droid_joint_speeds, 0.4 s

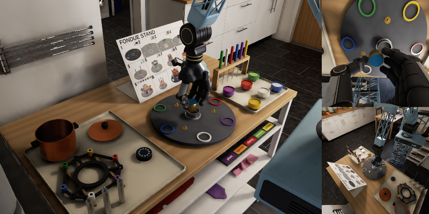R joints 14 36 2 121 -6 23 88, 592 -128 118, 0 -3 -100, -8 -100 3, 41, tips 0 -31 176, 30 25 177, 0 33 179, -30 25 177. Torso joints 643. Camera 71 637 727, 55 -61 -57, -74 -67 0

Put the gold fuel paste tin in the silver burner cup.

[0.13, 0.12, 0.00, -0.12, 0.00, 0.00, -0.13, 0.83, 0.000, -0.004, 0.002, 0.000, 0.001, 0.003, 0.000, 0.000, 0.000, 0.000, 0.000, 0.000, -0.001]
